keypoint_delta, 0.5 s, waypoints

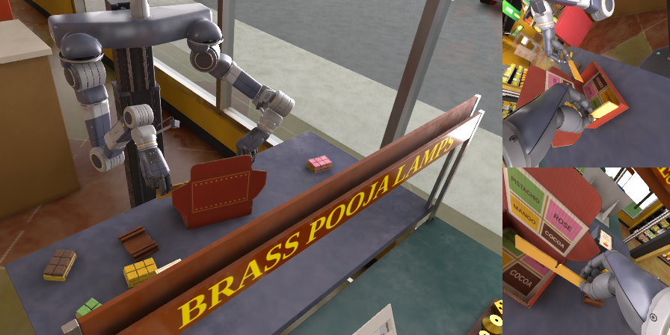R -220 825 960, 3 100 1, 50 -1 -87, 0, tips 15 41 124, 24 55 125, 6 54 125, -10 43 56, -22 41 51. L 43 814 1098, 6 99 -15, 91 0 41, 0, tips 15 -39 124, 25 -52 125, 6 -54 125, -10 -43 56, -22 -42 51. Base. Camera 963, 4 60 80, 100 -7 0

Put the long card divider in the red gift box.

R590537545501499504497500502t501513495i498493497m499493497r500500500l500500500 L501500500t502487496i497508496m500506497r500500500l500500500 B500500500
